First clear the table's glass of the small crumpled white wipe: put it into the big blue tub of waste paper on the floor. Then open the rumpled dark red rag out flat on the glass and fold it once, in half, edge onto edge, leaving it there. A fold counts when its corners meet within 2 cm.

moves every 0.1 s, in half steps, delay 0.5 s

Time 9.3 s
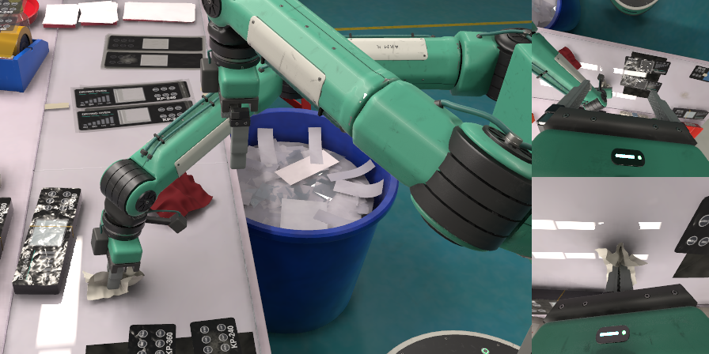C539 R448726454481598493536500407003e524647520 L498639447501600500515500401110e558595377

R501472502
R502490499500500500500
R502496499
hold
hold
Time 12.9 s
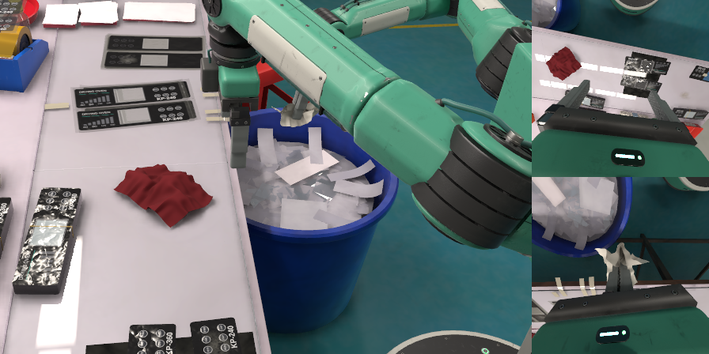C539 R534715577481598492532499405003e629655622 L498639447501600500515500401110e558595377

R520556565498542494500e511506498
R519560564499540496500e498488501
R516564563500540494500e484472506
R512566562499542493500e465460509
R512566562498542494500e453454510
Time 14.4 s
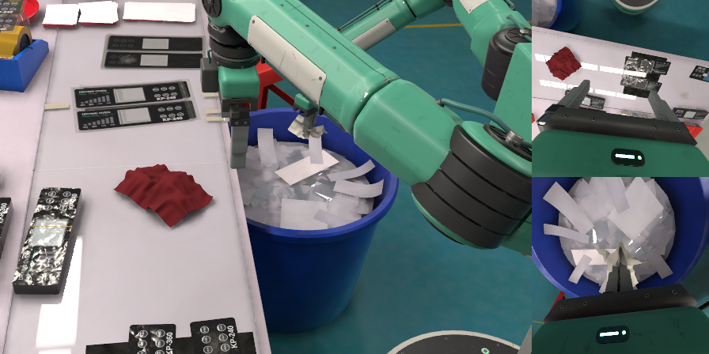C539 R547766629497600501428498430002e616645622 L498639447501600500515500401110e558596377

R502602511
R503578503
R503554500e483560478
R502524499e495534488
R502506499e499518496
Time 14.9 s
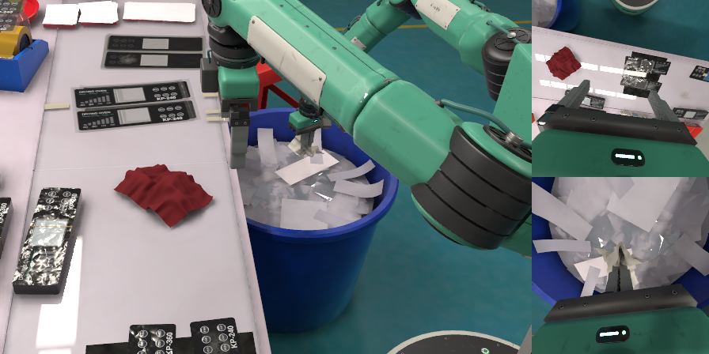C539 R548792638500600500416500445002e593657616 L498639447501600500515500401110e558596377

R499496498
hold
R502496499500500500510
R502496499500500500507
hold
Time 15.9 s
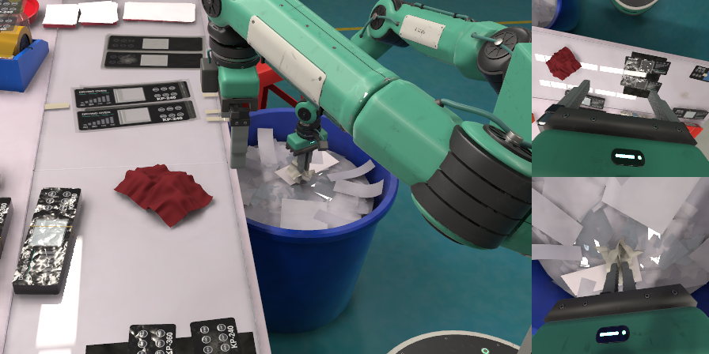C539 R548805639500600500416500445009e588669612 L498639447501600500515500401110e558596376

R502498499500500500515
hold
R502496499500500500506
hold
hold
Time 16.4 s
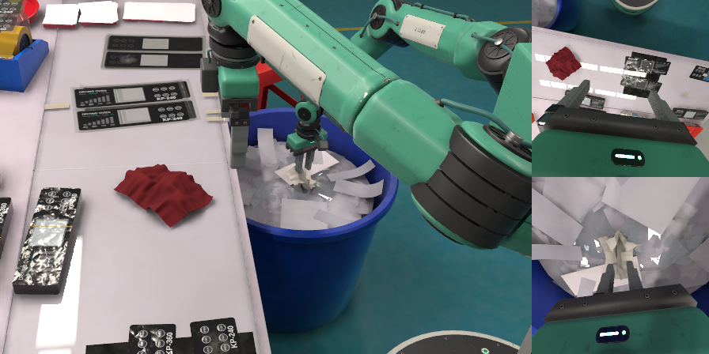C539 R548805639500600500416500445024e588669612 L498639447501600500515500401110e558596376

hold
hold
hold
R499496498
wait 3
R500478497
R502454496
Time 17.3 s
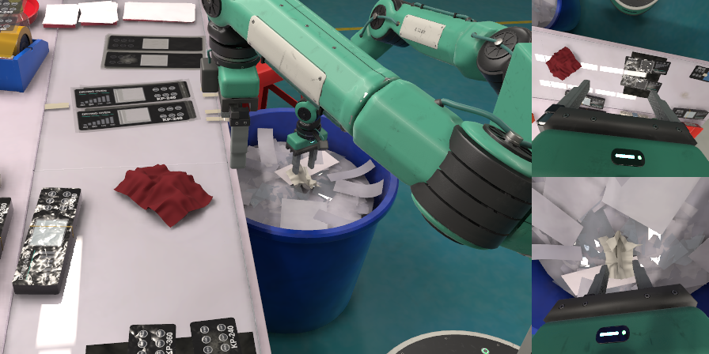C539 R548805639500600500416500445045e588669612 L498639447501600500515500401110e558596376

R503426497
R502406496
R501392492
R500388484
R495388476
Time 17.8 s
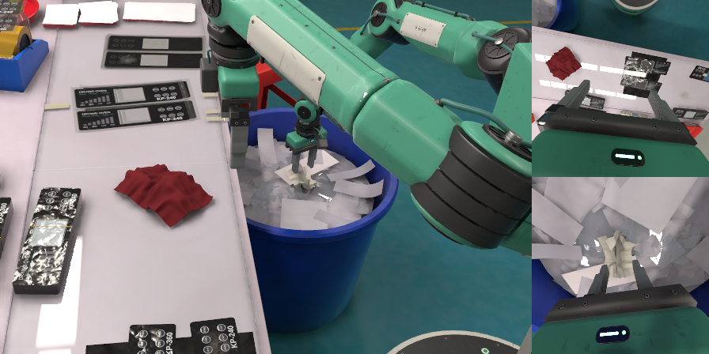C539 R548801639500600500416500445045e589665614 L498639447501600500515500401110e558596376

R492390470500500500497
R490394461
R488396452e562480507
R487398445e555488505
R484400442500500500495e541494501
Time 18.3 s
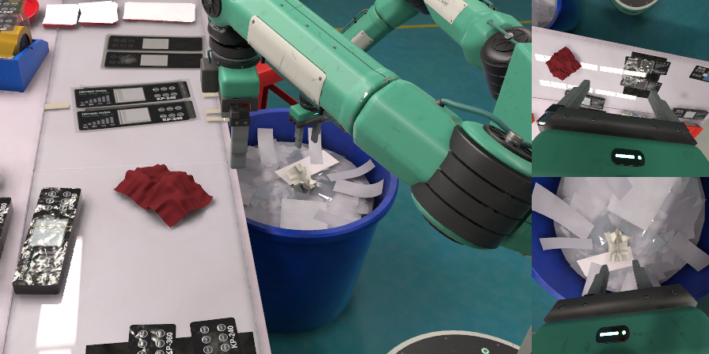C539 R547774636500600500416500445045e607647621 L498639447501600500515500401110e558596376

R483402441e530494501
R483404441e521500500
R480406438
R476410433499500498496
R471416430
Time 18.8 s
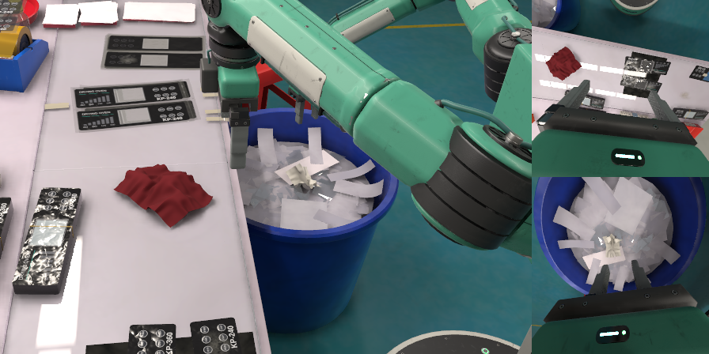C539 R543744622499600501416500445037e624641622 L498639447501600500515500401110e558596377

R465420427
R461426425500498500500
R458436425500494500496
R459450432500482500500
R463462442500470500500
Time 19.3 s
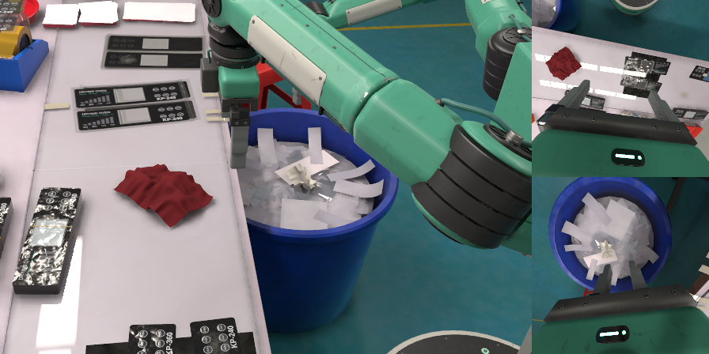C539 R536721605500600501416500445033e626641622 L498639447501600500515500401110e558595377

R464468447498462501500
R464470447498460501500
R461474446500462500500
R458478443500462500497
R456482443500462500500
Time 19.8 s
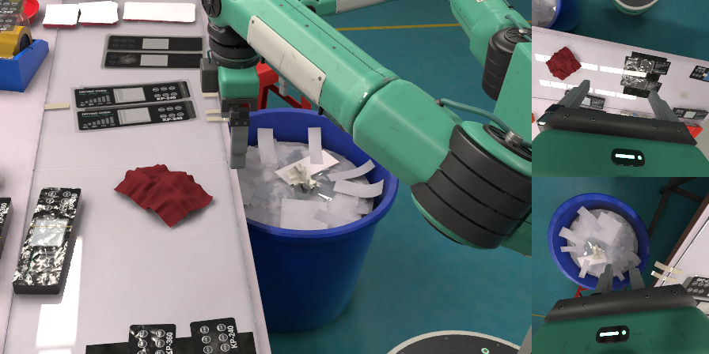C539 R526708589500600501424501435029e614643622 L498639447501600500515500401110e558595377

R454484442500462500500
R451486442500462500500
R450488440500462500500
R450490440500464500500e427500471
R450492440500464500497e426496467
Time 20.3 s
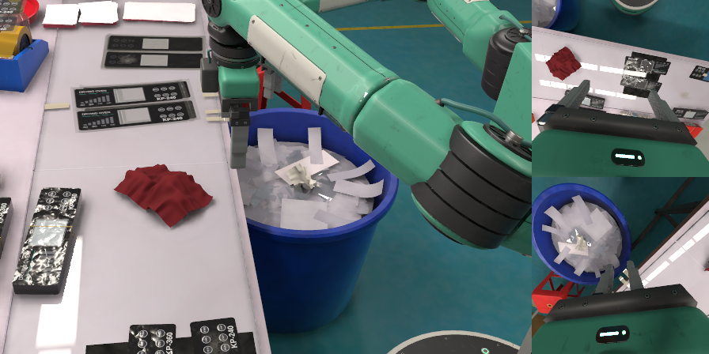C539 R515702575499600500451500413026e599644619 L498639447501600500515500401110e558595376

R449492439500462500500
R449492439500462500496
R449492439498462501500
R450494440500462503500
R450492440501462502500
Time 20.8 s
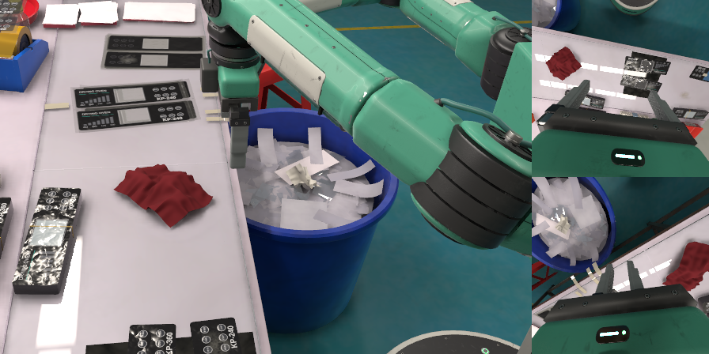C539 R501699559500600500484500401026e580644612 L498639447501600500515500401110e558595376

R449492439500462500500
R447492437500462500500
R449492439500464500497e440492444
R450492440500464503500
R450490440500462503500
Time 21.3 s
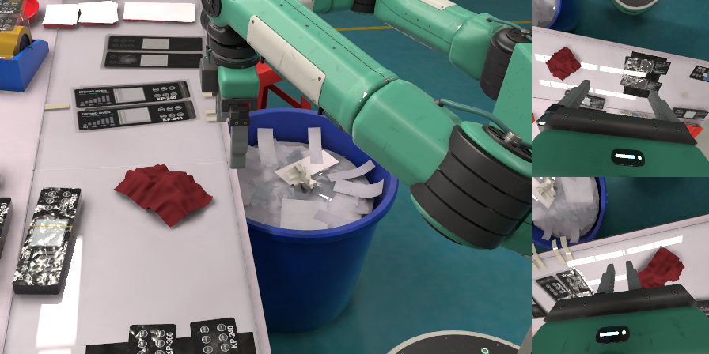C539 R487698543500600500519500402022e563645601 L498639447501600500515500401110e558595377

R449492439500462500500
R449492439500462500500
R451494442500464500500
R457494448500468503497
R467494460500474503500
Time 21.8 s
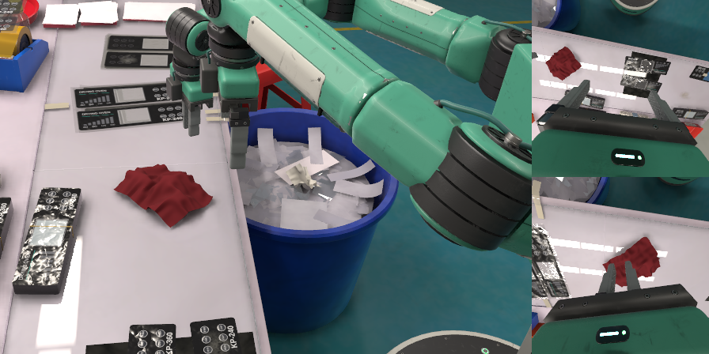C539 R473697527500600500551500414019e548644586 L498639447501600500515500401110e558596377

R478494472500482500500
R490496485500492500500
hold
hold
hold
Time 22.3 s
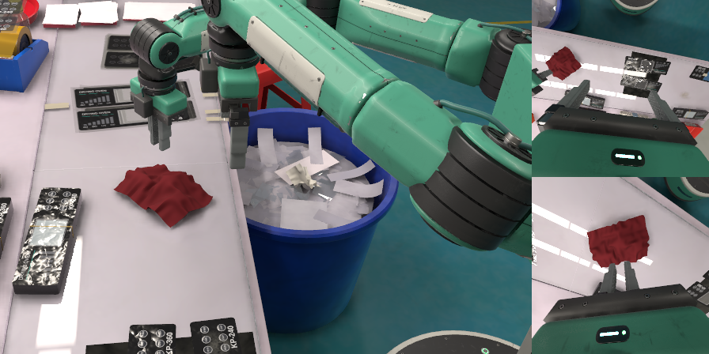C539 R461696513500600500575500434016e537644570 L498639447501600500515500401110e558595377

hold
hold
hold
R504498499
hold
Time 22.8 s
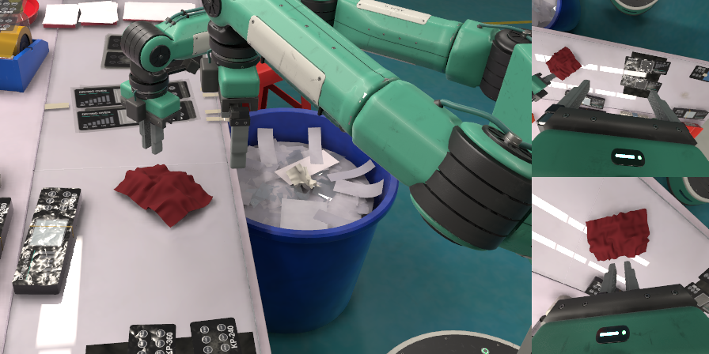C539 R459696512500600500577500437016e535644568 L498639447501600500515500401110e558595377

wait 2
R505516503
R509538511499500498500
R513566518496498495500e506528510
R514582519495498494500e509534511
R516582518496500495500e508538509
R512572514497500497500e505536503
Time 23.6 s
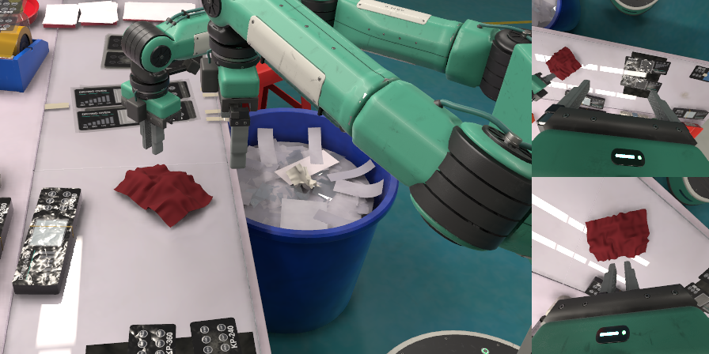C539 R459696512500600499577500437016e536644568 L498639447501600500515500401110e558595377

R509564508e499532496
R504554502500500500503
R503546497
R505538496500500500523
R513524491501500502500
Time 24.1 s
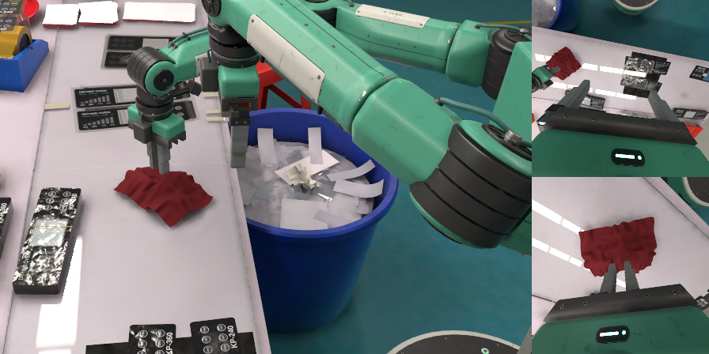C539 R462715516504600496578495437016e538653572 L498639447501600500515500401110e558595377

R519506486503500503525
R524504482503500503500
R522504483501500502525
R524504482500500500500
R525504483500500500525
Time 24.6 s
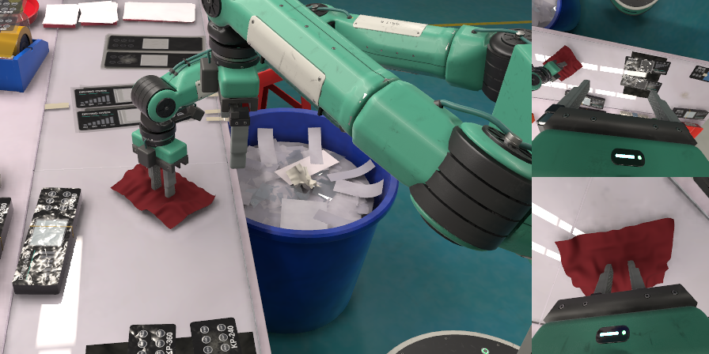C539 R463728517504600496578494437042e538658572 L498639447501600500515500401110e558596377

R525504480
R522504483
R516502488
hold
hold
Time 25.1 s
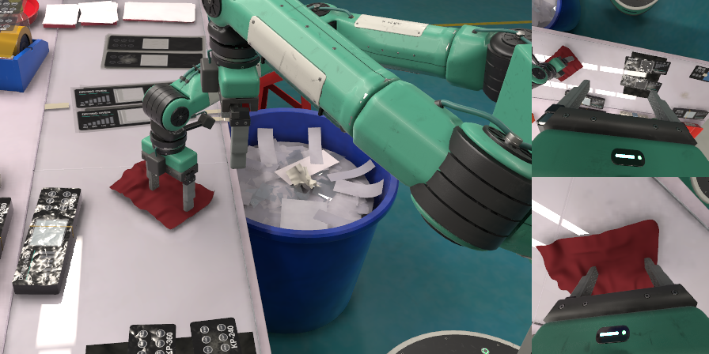C539 R469728512501600498578498437098e540658574 L498639447501600500515500401110e558596377

hold
R504482499
R504462499499500498495e496482498
R500446500e497476500
R495444504500500500477e493474495
R491460508501500502500e496486495
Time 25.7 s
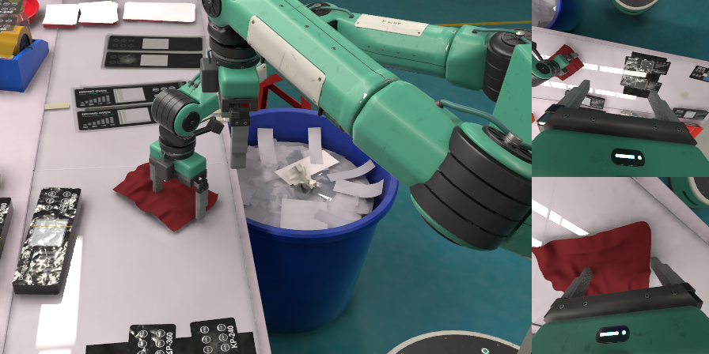C539 R472728510501600498578498437110e540658574 L498639447501600500515500401110e558596377

R486480512504500505473e493492492
R483494515504500505500e496500493
R479498516504500505469e496500493
R479498516504500505500
R482500516505500506480
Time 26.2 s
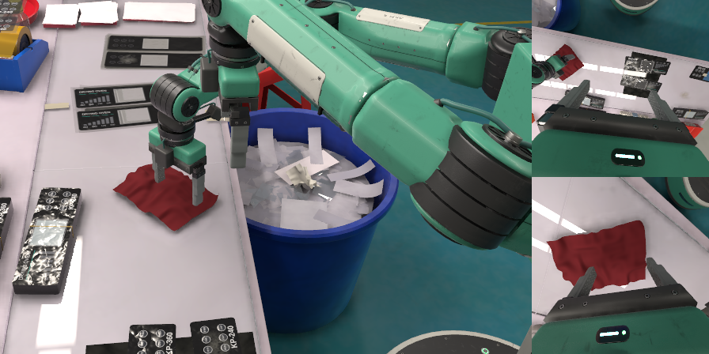C539 R471718511501600498578498437083e540653575 L498639447501600500515500401110e558595377

R485504513
R488514511503500503500
R492530507
R497544503501500502504
R500546503
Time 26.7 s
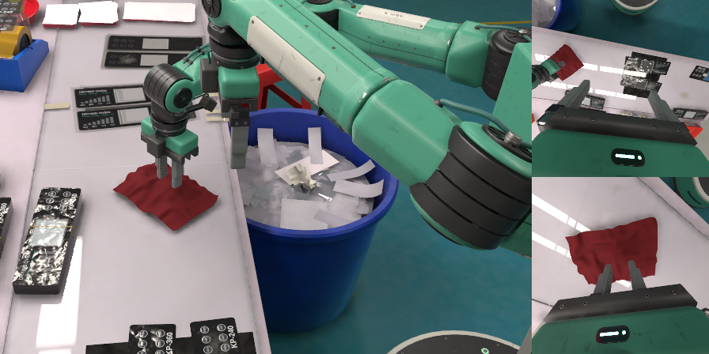C539 R466717515497600502578503438020e539652574 L498639447501600500515500401110e558595377

R497538503500500500523
R491520508499500498500
R486506512497500497526
R482506516
R482506516499500498527
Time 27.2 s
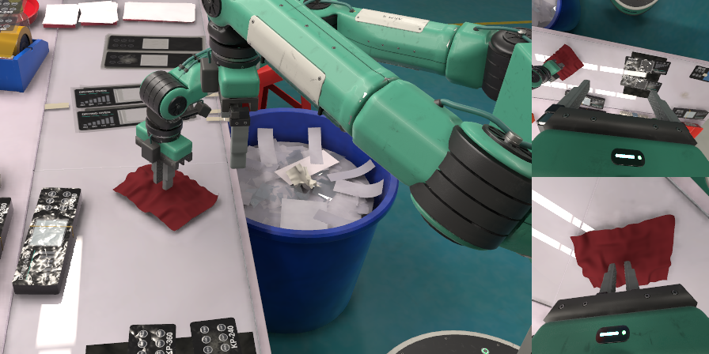C539 R463725517495600503578506438020e539656573 L498639447501600500515500401110e558595377

R480504520
R482504519500500500522
R482502516
R485496513
R491472508
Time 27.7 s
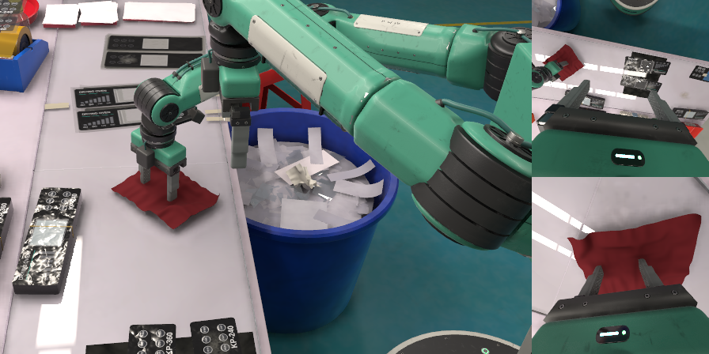C539 R459728520497600501578503438077e538657571 L498639447501600500515500401110e558595377

R497448503e493474498
R502440499
R504450499
R503470497
hold
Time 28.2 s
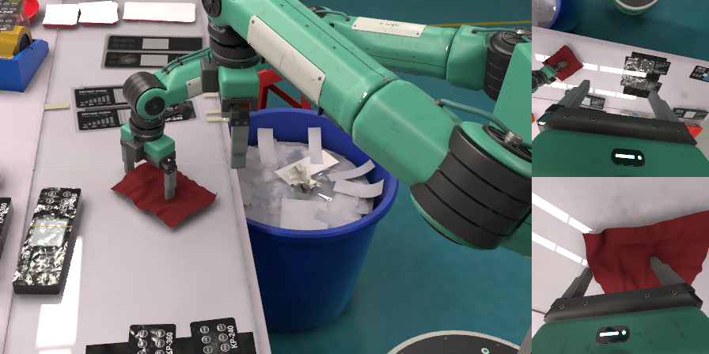C539 R454726524498600501578502437110e537657569 L497639447501600500515500401110e558595377

hold
hold
R510498499500500500490
R517500501500500500468
R525504502501502502500
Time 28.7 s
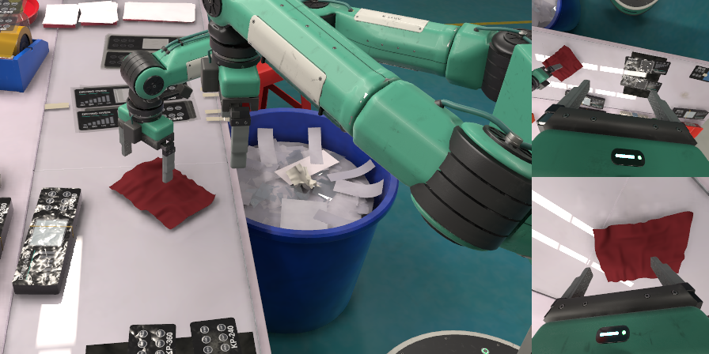C539 R454717524498600501578503437110e537652570 L498639447501600500515500401110e558596377

R532506504503502503466
R538506504
R541506504501500502471
R541508501501500502500
R537510502501500502484
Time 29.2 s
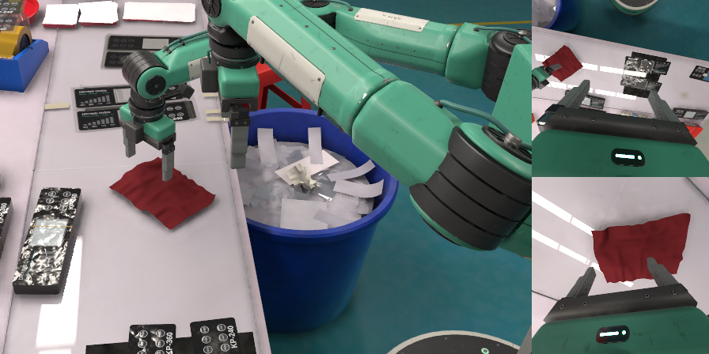C539 R456717525498600501578502437078e539653573 L498639447501600500515500401110e558596377

R530514501501502502500e508498512
R521520500e505502506
R514532501
R506542500500500500520
R495530504
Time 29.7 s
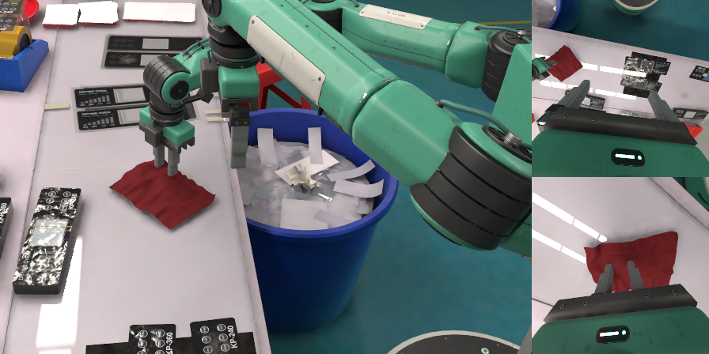C539 R465720526495600503577505437018e544654581 L498639447501600500515500401110e558596377

R488510511499500498540
R486506515497500497522
R485506516499500496525
R482504519
R482504516500498500525
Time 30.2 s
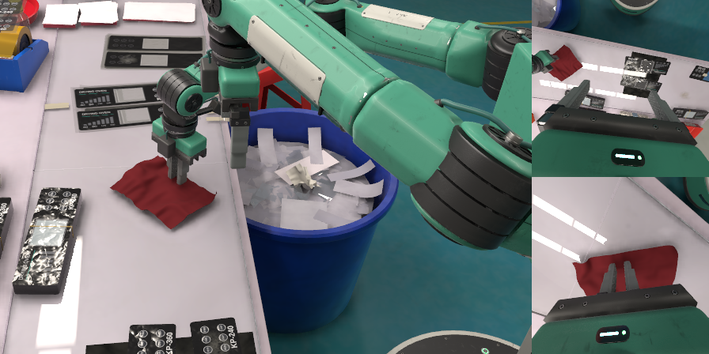C539 R468728527495600503577506436035e545656582 L498639447501600500515500401110e558595377

R480504517
R483502515501500502509
R488490513
R494476508501500502492
R500464500
